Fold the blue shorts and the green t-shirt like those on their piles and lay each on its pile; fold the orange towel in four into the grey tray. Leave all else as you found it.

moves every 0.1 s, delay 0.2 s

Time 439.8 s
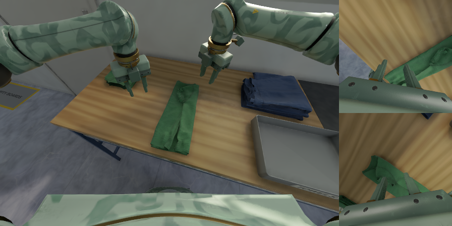C555 R541581353501600507556505418046e595525301 L470581332500600500591500541045e405530300 E500555

L500499499 B500505490
B500513474
B501522456
B502528444
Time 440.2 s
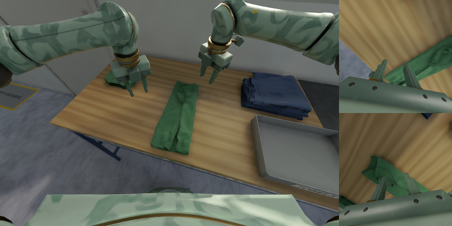C555 R541581353502600507557505418046e594525301 L470581332500600500591500541045e405531300 E500555

B502531437
B502531438
B501527447
B501520461
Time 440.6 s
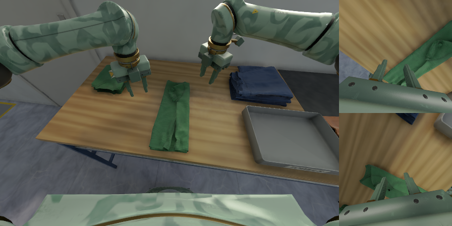C555 R541581353502600507557505418046e595525301 L470581332500600500591500541045e405530300 E500555

B500510479
hold
hold
hold
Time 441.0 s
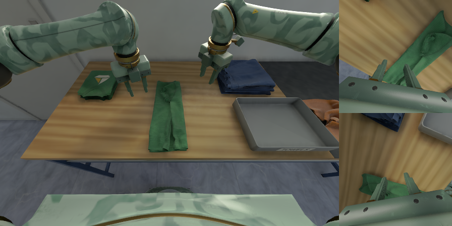C555 R541581353502600507557505418046e595525301 L470581332500600500591500541045e406530300 E500555

hold
hold
hold
R499500497 L501500498500499500500
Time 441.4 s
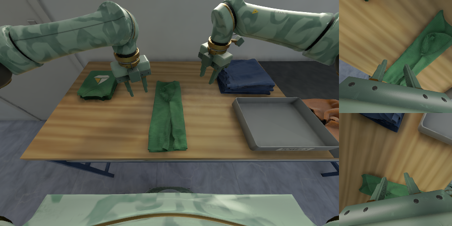C555 R541581353502600507557505418046e595525301 L470581332500600500591500541045e405530300 E500555

R495503486500504501500 L503503490500493499500
R490507474500507502500 L506507482500486499503
R488508467499508502500 L508508478500483499500
R487509466499509502503 L508508477500483498500
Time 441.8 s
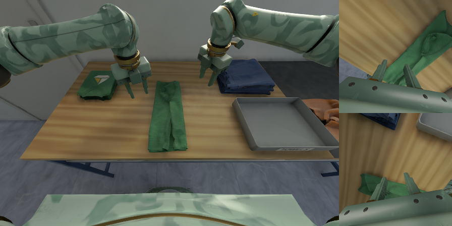C555 R540582349501600507553505416046e596526301 L471582329501600500588499547046e405530299 E500555

R487509467499509502500 L507509477499483498500
R487508468499509502500 L507509478499483498500
R487509467499509502500 L508508478500483499500
R487509467499508502500 L508508478500483499503
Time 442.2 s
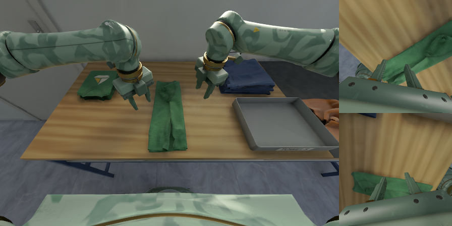C555 R534586335499600506542506409049e599530299 L474586320503600500573498568048e403530299 E500555

R487509467499508502500 L508509478499483498500
R487509468499509502504 L508508478499483498500
R487508468499509502500 L507508478500483498500
R487508468499508502500 L508508478500483498500
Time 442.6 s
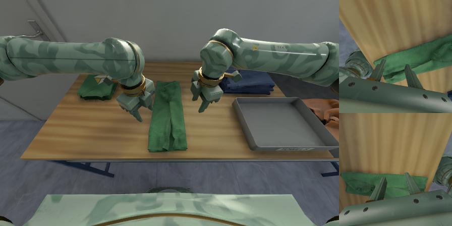C555 R528590322497600506530507405049e600534299 L478590310505600501553496585051e404530299 E500555

R487509467498508502500 L508509478499483498500
R487509468498509502500 L508509478499483499503
R487509468499509502500 L507509478500482499500
R487509468500509502503 L507508478500482498500
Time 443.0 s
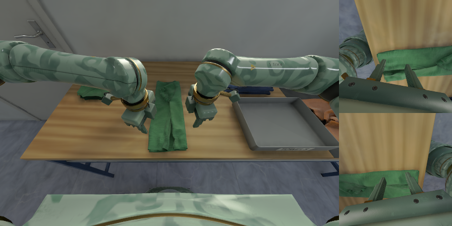C555 R523594308494600505517506402053e599539300 L481594301507600503530495595052e405529299 E500555

R487509467499508502500 L507508478500483498500
R488508470499508502500 L507508480499484498500
R493505481 L505505487499490499500
hold
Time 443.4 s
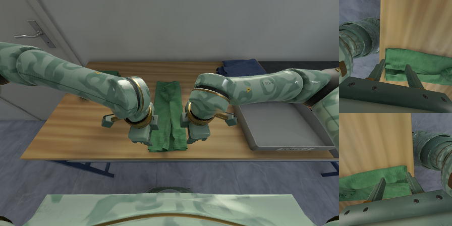C555 R517597294492600505504506400056e594546301 L484597292508600505505494600054e409529301 E500555

hold
hold
hold
hold
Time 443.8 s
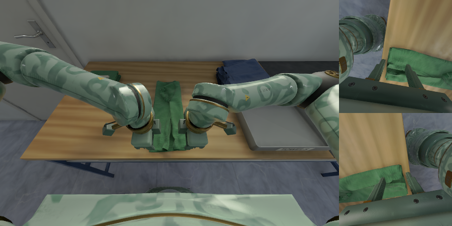C555 R516598291491599505501506400056e592548302 L485598290509600505499495600054e411529302 E500555

R498509497500501499500 L498510498501500501500
R496519495501501498500 L497519497501500502500
R496523494501500498500 L496523497501500502500
R496522495501500498500 L496522497502500502500e503518501
R498520497501500497500 L498521498501500503500e506517502
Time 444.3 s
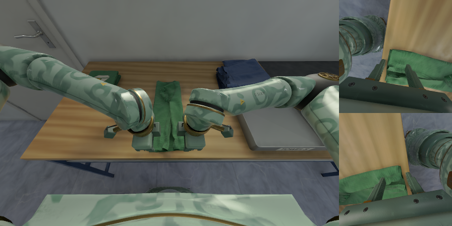C555 R515602290493600506501506400056e590550302 L485602289507600506499494600054e412532303 E500555

R499518499501500497500 L499519499500500504500
R500518500500500497500 L500518500500500504500
R500516500500500497494 L500516500500499503496
R500510500 L500509500
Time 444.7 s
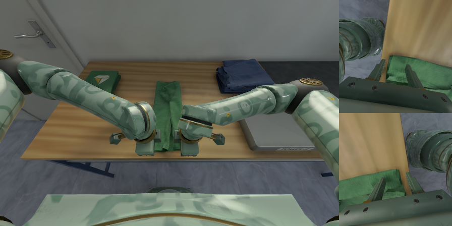C555 R514611289497600507501507400056e586555303 L484612289503600507499493600054e415538304 E500555

R500503501501500499493 L500503501501500500491
R500500502 L500500502
R500501503501500500494 L500501502501500500490
R500501503 L500501503501500500490
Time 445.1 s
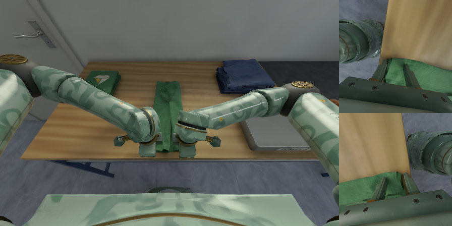C555 R514616289500600508501508400044e585556303 L484616289500600507499493600044e417541304 E500555

R500501502501500500490 L500501502501500500496
R500501503501500500490 L500501503
R501501503500500500496 L500501502500500500493
R501501503500500500500 L500501503501500500500
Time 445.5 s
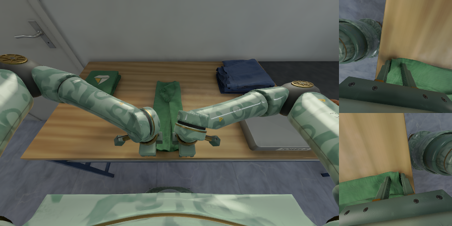C555 R514616291500600509501509400028e584556303 L484616291500600509499491600030e417541304 E500555

R500501503501500500493 L500501502501500500494
R500501503 L500501503
R500501502500500500495 L500501502500500500493
R500502503 L500501503
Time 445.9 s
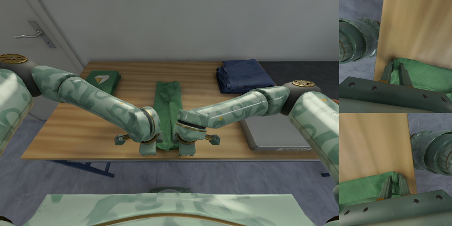C555 R514616292500599511501511401017e585556303 L484616292500599511499489599018e417540304 E500555

R501502503501500500495 L500502503501500500494
R501502503 L500502503
R500502503 L499502503
hold
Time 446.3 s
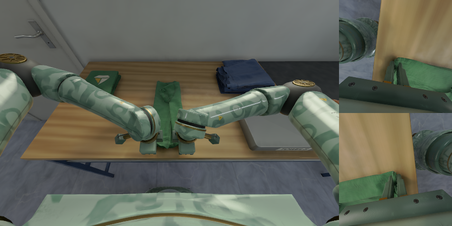C555 R514616293500599512502512401009e585556303 L484616293500599512499488599008e417540305 E500555

hold
hold
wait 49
R501495500500501501500 L500495501500500499500
R501488500499500502500 L500488501499501498500
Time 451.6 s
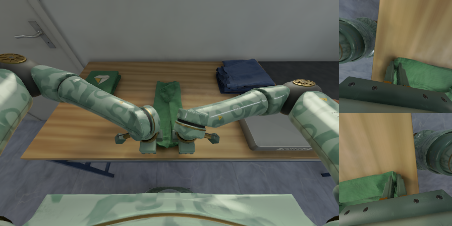C555 R514616293500599512502512401009e585555303 L484616293500599512499488599008e416540304 E500555

R500484500498500502500 L500484500499501498500
R500484499498500502500 L500483498498500498500
R500483498499500502500 L500483498498500498500
R500483499499500502500 L500483499499500498500
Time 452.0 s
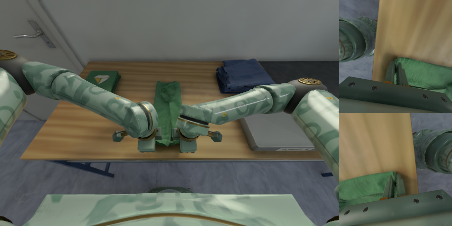C555 R514612293498599511501511401007e586554303 L484612293502599511499489599006e415538304 E500555

R500481498498500502500e504488501 L500481499499500498500
R500478498 L500478498
R500477498499500501500 L499477498498500499500
R500477498499499501500 L499477498
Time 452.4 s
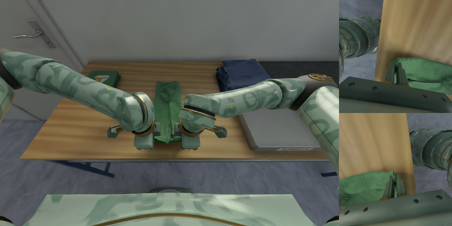C555 R514604293495600508501508400007e588550303 L484604293505599509499491600006e412532303 E500555

R500477498498499501500 L500477498498500499500
R500477498 L501476498
R501477498499500501500 L500476498499501499500
R500477498499500501500 L499477498498501499500
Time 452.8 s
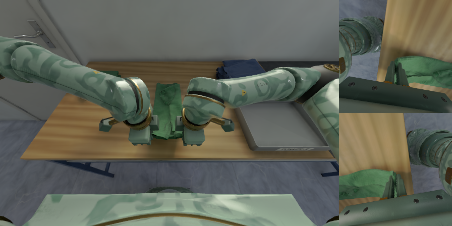C555 R514594292493600506501506400007e589545304 L483594292507600506499494600006e410525301 E500555

R500476498498500501500 L500477498498500499500e495490496
R500478498 L500479498e496488496
R500487499 L500487499e499491497
R500495499
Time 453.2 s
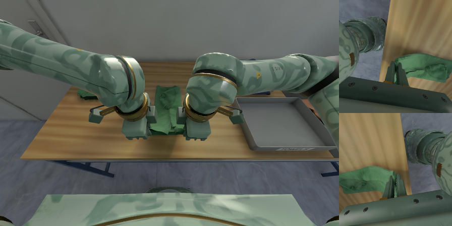C555 R514584291491600504501504400007e589539304 L484584291508600504499496600006e408518299 E500555

L500500499
L500500500
hold
hold
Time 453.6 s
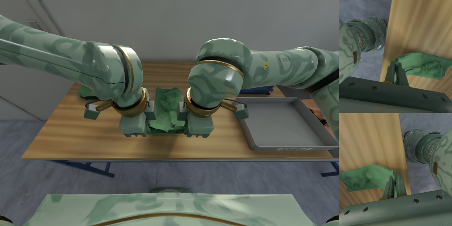C555 R514581291491600504501504400007e589538304 L483581291508600504499496600006e408517299 E500555

hold
R500500500
hold
hold
hold
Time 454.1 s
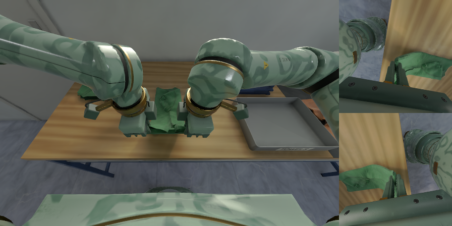C555 R514581292491600504501504400007e589538304 L484581291508600504499496600006e408517299 E500555

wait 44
R500496511 L500496511500500499500
R499493522500500501500 L499493522
R499492528 L499492527
R499492528500500501500 L499492527500500499500
R499491527 L499491527
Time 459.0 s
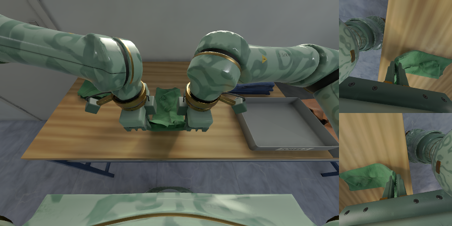C555 R514580296491600503501504400007e590537304 L483580296509599504499496600006e406517298 E500555

R498491526500500501500 L499492527
R499494527 L500494527
R500497527 L501496527
R500498526 L500498526
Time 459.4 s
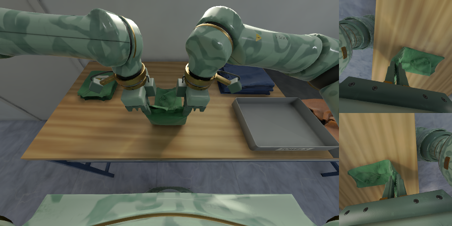C555 R514576308490599503501503400007e591534304 L483577308510599503499497600006e405518298 E500555

R499497526 L500498526
R499497527 L500497526
R499498527 L500498527
R500504527 L500504528500500499500
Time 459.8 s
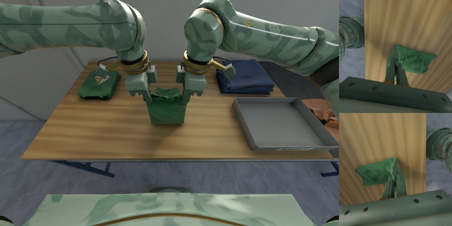C555 R513576320490599503501503400007e589532304 L483576319510599503499497600006e407519299 E500555

R499510528 L500510528
R499513529500500500500 L500513528500500500500
R500513529 L500513529
R500513528500500501500 L501513529500500500500
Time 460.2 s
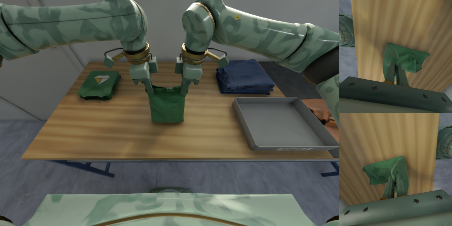C555 R513577332490599503501503400007e586532305 L483577331511599503499497600006e410522301 E500555

R500513528 L500513528500500500500
R499515525499500500500 L500516524500500500500
R499517521 L500518521500500500500
R499518519 L500518519
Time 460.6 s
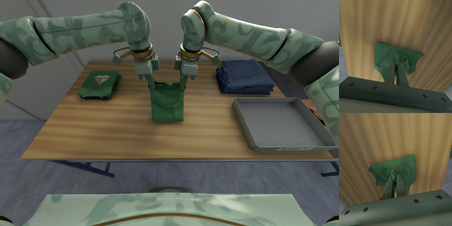C555 R513583344489599502501502400007e581534307 L482583344510599501499499600006e416528304 E500555

R500518519 L501518519500500500500
R500519519500501500500 L501519519
R499519519 L500520518500500500500
R499522517500500500500 L500522516
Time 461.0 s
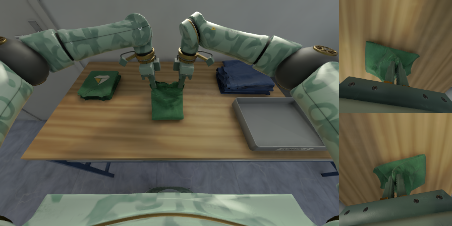C555 R513591353490599500502500400007e576538308 L482591353510599501499500600006e421534306 E500555

R500525514 L500524514500499499500
R500526512 L500526513
R500524511 L500525511
R500514507 L501515507
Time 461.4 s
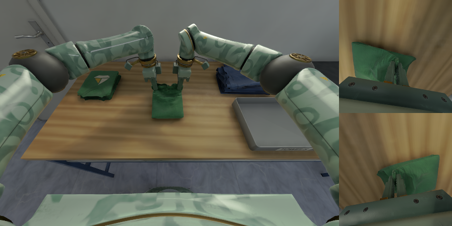C555 R513601360490599499501499400007e569543308 L482601360510599500499501600006e428540307 E500555

R500504502 L500504502
hold
R500499499
hold
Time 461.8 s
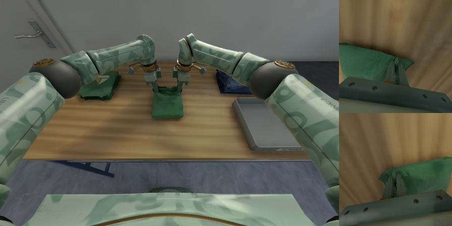C555 R513608363490600500501500400007e565546308 L482608363511599500499500600006e431545307 E500555

hold
hold
hold
R500499498 L501499498 B501500500
R500499495 L501499495 B505500501
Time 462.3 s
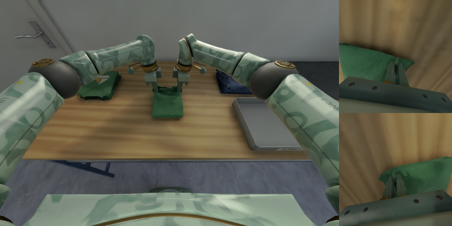C555 R513608363490600500501500400007e565546308 L482608363511599500499500600006e431545307 E500555

R501500491 L501500491 B508500501
R501501489 L501500490500501500500 B511500501
R502500488 L501500489 B511500501
R501499490 L501499490 B510500502
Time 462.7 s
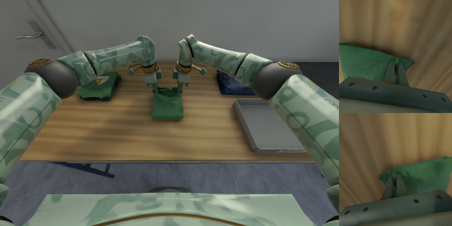C555 R513608361490600500501500400007e567546307 L483608361511599500499500600006e429545306 E500555

R501499492 L501499492 B507500501
hold
hold
hold
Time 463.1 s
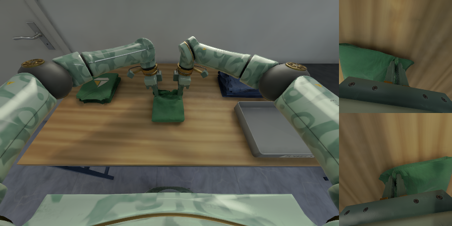C555 R514608357490600500501500400007e572547307 L483608357511599500500500600006e426544306 E500555

R500499499500501500500
R500500500
hold
hold
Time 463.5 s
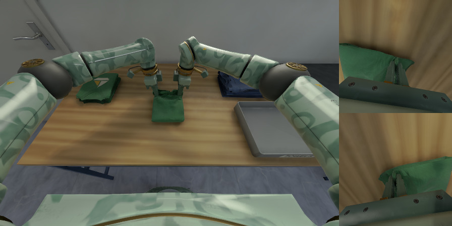C555 R514608357490599500500500400007e572547308 L483608357511599500500500600006e426544306 E500555

R499500502500500501500 L501500503500500499500
R498501505500500502507 L501501506500500498508
R498501506500500502500 L501501507
R499500506500500501519 L501500506500500499514
R500499507 L501499506
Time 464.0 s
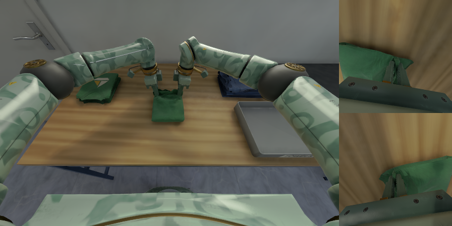C555 R513608358489599500500500400009e571547308 L483608359512599500500500600014e427545306 E500555

R500499507501500501515 L500499507500500500515
R500499507 L499500507
R500499506500500500514 L500500506501500499514
R500499506500500500500 L501499506
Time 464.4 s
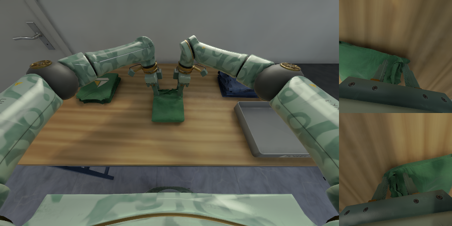C555 R513608361487599500500500400043e569547308 L484608362513599499500501600043e430545307 E500555

R500500506500500501515 L500499507500500500514
R500500507 L500499507500500500500
R500499506 L500500506
hold
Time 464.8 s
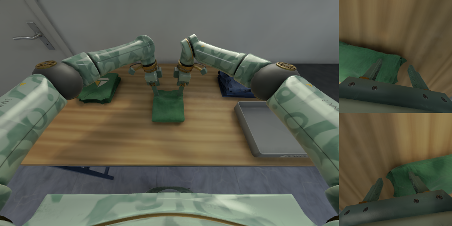C555 R513608364487599500500500400072e566547308 L484608365513599500500500600071e433546307 E500555

R500499501
L501499499
hold
R499499499500500500504 L500499499500500500504
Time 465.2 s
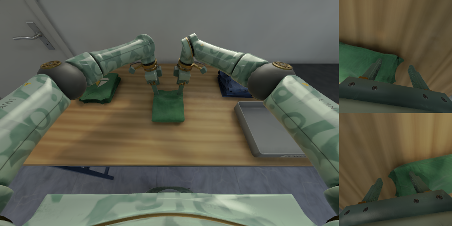C555 R513608366486599500500500400072e564547308 L483608366514599500500500600071e434546307 E500555

R499498497498500500500 L501498498498500500500
R498497496497500500504 L502497496496500500504
R498497496496499500500 L502496496495500500500
R499497496496499500500 L501497496496501500500
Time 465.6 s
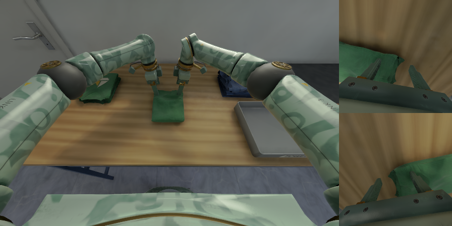C555 R513608366486599499500499400076e563546308 L484608366514599499499501600075e435546307 E500555

R499502497497500499500 L501502497497501500500
R499507498 L501507498
R500510499499500499500 L500510499500500501500
R501510500499500499500 L500511500500500502500
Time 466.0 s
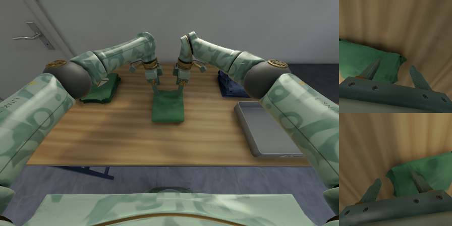C555 R512608365487599493501493400080e560546308 L484608365514599493500507600079e438546307 E500555

R500510500 L500510499
R500510500500500499500 L500510499499500501500
R500510500500500498500 L499510500
R500509499500500498493 L500510499500500501494
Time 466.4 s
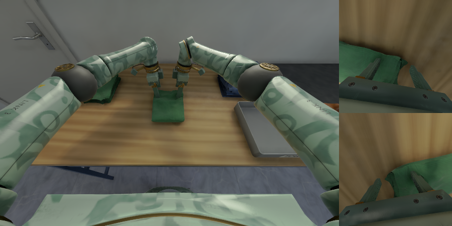C555 R512612364488599492501492400080e557548308 L484612364512599492500508600079e441548307 E500555

R500506498499500499500 L500506498500500502500
R500503497499500499486 L501502497499500501489
R500502496 L500502496
R500502496500500499479 L500502495499500501490
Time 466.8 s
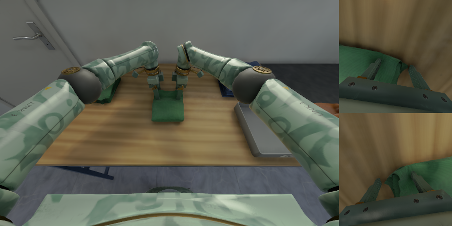C555 R512616364490599491501491400080e554549308 L484616365510599492500508600074e443550307 E500555

R500501496499500499500 L500502494498500501490
R501501497499499499490 L500502495498500501493
R500502497 L500502496
R500502497500500500490 L500502496499500501490
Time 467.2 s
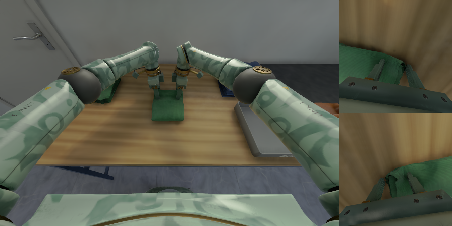C555 R512616363491599489501489401059e554549308 L484616363509599490500510599057e443550307 E500555

R501502496500500499490 L500502495
R501502497499500499491 L500502496499500501496
R500502497 L500503496499500501500
R500503497500500499494 L500503496499500501490
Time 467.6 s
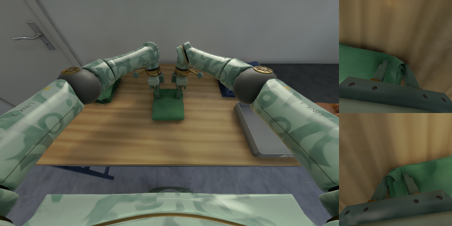C555 R512616361492599488501488401043e555549308 L484616362509599488500512599041e442550307 E500555

R501503496500500499500 L500503496499500501490
R501503497499500499490 L499503497499500501494
R500503496 L500503496
R500504497499500499494 L500504496499500501490
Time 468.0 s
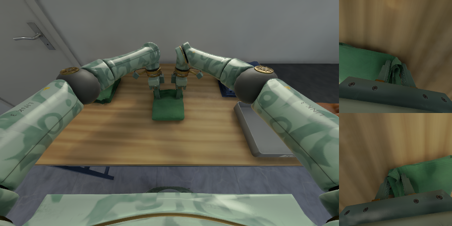C555 R512616360493599487501487401031e556549308 L484616360507599487500513599028e442550307 E500555

R500504496 L499504496499500501490
R500504496499500499490 L499504496499500501492
R500504496499500499491 L500504496
R500505496499500499493 L500505496499500501493
